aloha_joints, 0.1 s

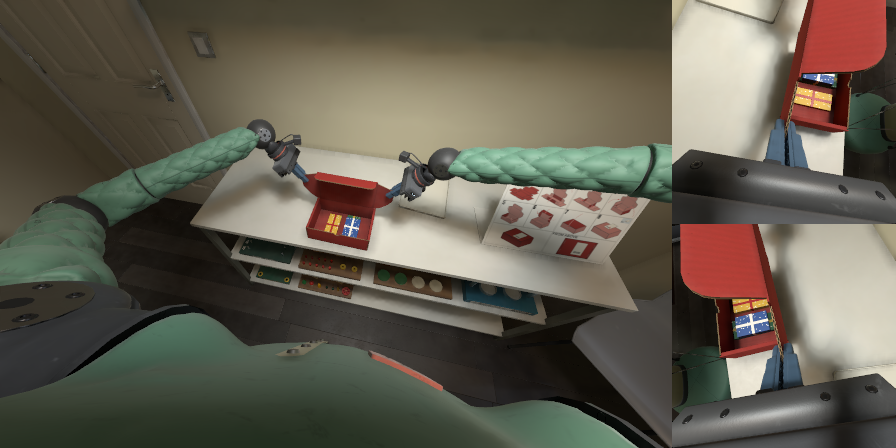R joints 89 44 -112 113 88 -34 -22, 702 -52 182, 11 57 -82, 99 -7 8, 2. L joints 41 58 -50 108 91 -68 -56, 715 262 182, 6 -58 -81, -100 2 -8, 2. Torso joints 773. Base. Head 12 54. Camera 135 17 761, 56 12 -82, 21 -98 0
[0.721, 1.006, -0.879, 1.891, 1.592, -1.186, -0.971, 0.02, 1.556, 0.776, -1.962, 1.971, 1.538, -0.595, -0.387, 0.02, 0.773, 0.000, 0.000, 0.000, 0.216, 0.946]

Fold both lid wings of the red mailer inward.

[0.700, 1.030, -0.871, 1.933, 1.551, -1.129, -0.860, 0.00, 1.531, 0.794, -1.932, 2.011, 1.394, -0.605, -0.186, 0.00, 0.769, 0.000, 0.000, 0.000, 0.217, 0.944]
